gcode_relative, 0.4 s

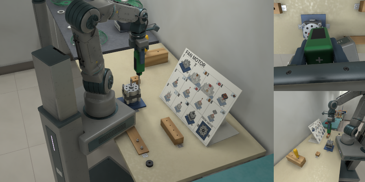R 298 -19 282, 4 0 -100, -31 -95 -1, 42. Base. Camera -667 -1029 1112, 55 59 -59, 73 -69 -1

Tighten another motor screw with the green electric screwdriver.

G91 G1 X-38.0 Y14.7 Z6.4 A0.0 B0.0 C0.0 S31.9
